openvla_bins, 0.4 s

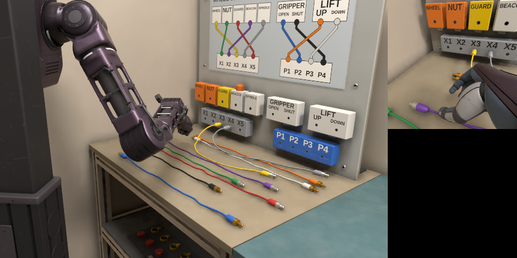R -68 9 1231, -41 57 71, 79 -17 59, 17, tips 13 18 105, 12 60 105, 5 37 62, -8 34 56, -18 33 50. Base. Camera 408, 1 -96 -28

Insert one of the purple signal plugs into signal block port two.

124 131 128 128 125 127 56 128 128 128 128 128 128 128 128 128 128 128 128 128 128 128 128 128 128
